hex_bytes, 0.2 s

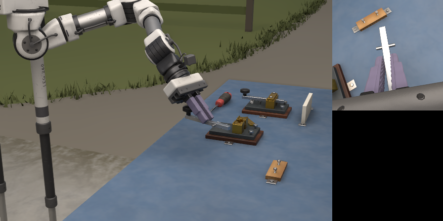R 104 415 1220, 54 68 -50, -68 0 -73, 11. Base. Camera 1375, 0 31 95, 100 0 0

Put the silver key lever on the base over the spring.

79C53C77B9528036C2FF9800800800
